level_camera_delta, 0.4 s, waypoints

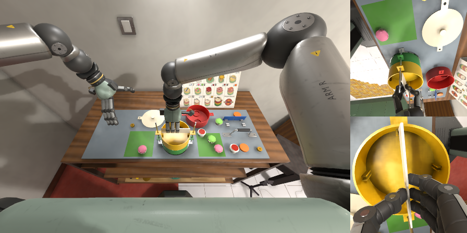R -12 523 326, -1 99 -15, 0 -15 -99, 0, tips 0 -9 144, 23 5 146, 0 6 146, -23 6 146. L -236 415 379, 37 93 -4, 25 -6 97, 126, tips 0 98 129, 23 -97 132, 0 -97 132, -23 -97 132. Base. Head 0 52. Camera 695, 0 79 61, 100 0 0

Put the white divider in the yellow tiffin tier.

R500510500501500500500t500526484i500484492m500486494r500485492 L500500500500500500500t500500500i500500499m500500499r500499499 B499500500 E501500
